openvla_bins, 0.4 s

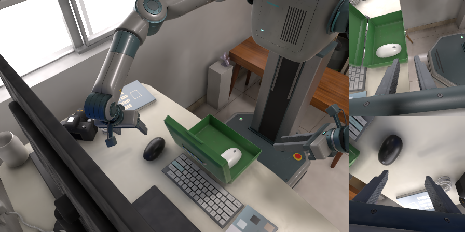R -152 53 985, 18 30 94, -98 1 18, 87. L 348 89 893, -50 14 85, 73 -46 50, 35. Camera 875, -5 -67 -75

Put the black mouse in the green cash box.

159 137 123 138 157 175 180 128 128 128 128 128 128 69
